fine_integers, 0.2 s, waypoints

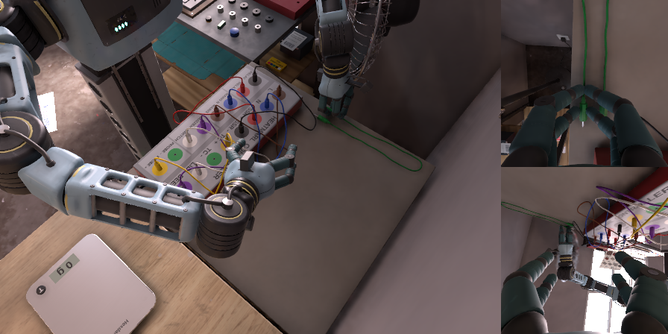R 534 -64 195, -30 81 -50, -90 -42 -15, 85, tips 19 -51 131, 19 51 131, -19 50 131, -19 -50 131. L 530 244 24, 21 1 -98, 5 -100 0, 0, tips 19 6 131, 19 -7 131, -19 -14 132, -19 10 131. Base. Camera 745 -327 751, -34 35 -87, 77 64 -4
53366,-6437,19520,-19720,11416,10094,8493,1857,-5062,13131,1857,5051,13133,-1857,5031,13134,-1857,-5037,13124,52953,24365,2386,-31173,-713,-3252,0,1867,623,13064,1857,-672,13081,-1857,-1379,13177,-1857,1021,13112,0,0,0

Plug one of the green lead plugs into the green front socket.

53339,-6444,19542,-19709,11402,10091,8556,1857,-5086,13128,1857,5106,13122,-1857,5104,13096,-1857,-5077,13119,53761,23525,5912,-31363,488,-3768,0,1867,412,12974,1857,-271,12968,-1857,-659,12957,-1857,500,12921,-2,6,6
